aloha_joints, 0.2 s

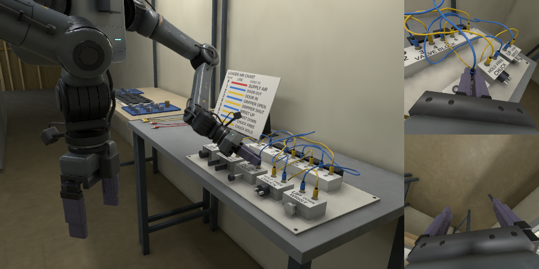R joints -34 98 8 136 -66 -14 136, 261 -383 157, 0 0 -100, 0 100 0, 94. L joints 58 39 -123 104 47 -56 -110, 511 145 77, 86 -9 -50, -11 -99 0, 11. Torso joints 574. Base. Camera 549 -805 456, -21 93 -30, 97 23 1
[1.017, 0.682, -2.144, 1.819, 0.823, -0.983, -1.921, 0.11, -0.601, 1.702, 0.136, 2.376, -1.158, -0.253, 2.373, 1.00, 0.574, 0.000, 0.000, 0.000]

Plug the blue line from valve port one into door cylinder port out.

[1.000, 0.673, -2.145, 1.795, 0.805, -0.976, -1.906, 0.00, -0.590, 1.693, 0.130, 2.378, -1.168, -0.253, 2.371, 1.00, 0.574, 0.000, 0.000, 0.000]
